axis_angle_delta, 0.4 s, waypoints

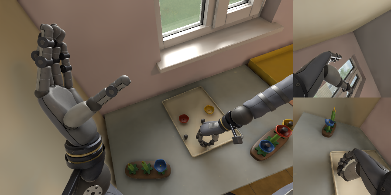R 370 -111 38, -16 17 -97, 72 70 0, 11, tips 15 33 124, 23 60 125, 6 59 125, -9 40 60, -21 40 54. L 401 171 682, 5 -80 60, -71 -45 -55, 96, tips 15 12 123, 21 -106 124, 4 -106 125, -13 -107 122, -28 -104 102. Camera 193 171 811, 59 -20 -78, -50 -85 -17

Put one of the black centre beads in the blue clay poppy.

right position: 0.7 4.9 4.4; rotation: 0.00 -0.01 -1.00 6.9; gripper: 0.0; thumb: 0.2 1.2 -0.3; index: -0.1 -0.8 -0.2; middle: 0.0 -0.5 -0.2; ring: 0.0 0.1 -0.3; little: 0.0 0.0 -0.2
left position: 0.0 0.0 0.0; rotation: 0.04 -0.04 1.00 0.1
